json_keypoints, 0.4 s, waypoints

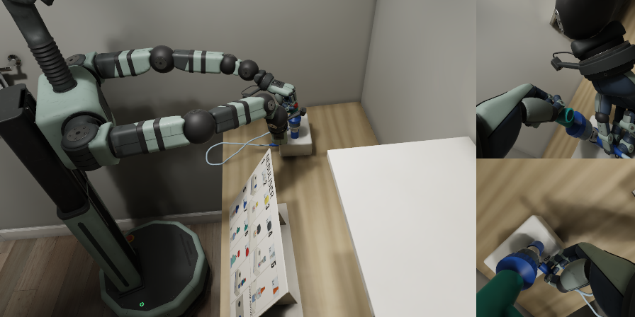R 672 -122 912, 39 83 -41, -16 -38 -91, 7, tips 10 29 104, 21 49 105, 5 48 106, -8 36 47. L 709 -131 998, 27 -27 -92, -64 66 -38, 0, tips 29 -55 86, 17 -35 53, 5 -34 53, -8 -32 50. Base. Camera 264 -1007 1755, 18 69 -70, 93 -36 -12
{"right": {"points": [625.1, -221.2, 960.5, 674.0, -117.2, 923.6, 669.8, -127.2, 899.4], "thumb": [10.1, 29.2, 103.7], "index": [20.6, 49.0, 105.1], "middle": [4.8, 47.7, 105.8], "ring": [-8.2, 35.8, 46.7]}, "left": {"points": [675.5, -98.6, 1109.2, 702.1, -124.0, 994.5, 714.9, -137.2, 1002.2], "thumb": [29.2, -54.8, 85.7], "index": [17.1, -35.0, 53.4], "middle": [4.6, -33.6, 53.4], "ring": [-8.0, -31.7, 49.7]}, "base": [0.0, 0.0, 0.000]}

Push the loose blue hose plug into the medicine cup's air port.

{"right": {"points": [631.6, -221.9, 962.4, 680.8, -119.3, 923.2, 677.8, -126.8, 904.9], "thumb": [14.6, 50.3, 95.1], "index": [18.3, 38.1, 100.9], "middle": [4.4, 35.8, 100.0], "ring": [-8.1, 34.9, 47.5]}, "left": {"points": [675.4, -100.8, 1089.5, 698.4, -124.4, 973.7, 711.5, -137.8, 980.7], "thumb": [29.2, -55.3, 86.1], "index": [16.8, -34.8, 53.3], "middle": [3.8, -31.7, 54.4], "ring": [-8.0, -31.7, 49.6]}, "base": [0.0, 0.1, 0.000]}
